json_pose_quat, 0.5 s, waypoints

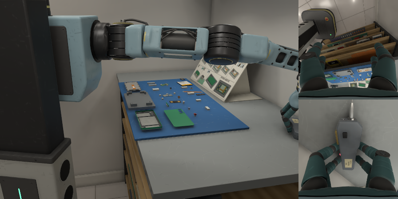R 197 -794 18, 17 -2 -98, 11 99 0, 32, tips 19 -22 131, 19 26 131, -19 24 131, -19 -22 131. L 443 238 149, 0 -26 -97, 100 -1 0, 112, tips 19 66 131, 19 -66 131, -19 -66 131, -19 66 131. Base. Camera -664 -434 401, 93 16 -33, 16 -99 -1
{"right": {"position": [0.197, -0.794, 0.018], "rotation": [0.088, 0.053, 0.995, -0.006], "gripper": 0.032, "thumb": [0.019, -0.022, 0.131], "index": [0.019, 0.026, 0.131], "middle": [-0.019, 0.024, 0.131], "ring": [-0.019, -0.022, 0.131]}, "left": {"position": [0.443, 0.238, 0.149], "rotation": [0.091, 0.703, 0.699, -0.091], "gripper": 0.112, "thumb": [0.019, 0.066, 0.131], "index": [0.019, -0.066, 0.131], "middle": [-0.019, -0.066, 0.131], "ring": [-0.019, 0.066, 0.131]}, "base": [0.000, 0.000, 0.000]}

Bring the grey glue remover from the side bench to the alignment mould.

{"right": {"position": [0.199, -0.790, 0.071], "gripper": 0.017, "thumb": [0.019, -0.001, 0.122], "index": [0.019, -0.007, 0.116], "middle": [-0.019, -0.008, 0.116], "ring": [-0.019, 0.008, 0.116]}, "left": {"rotation": [0.091, 0.703, 0.699, -0.092]}}
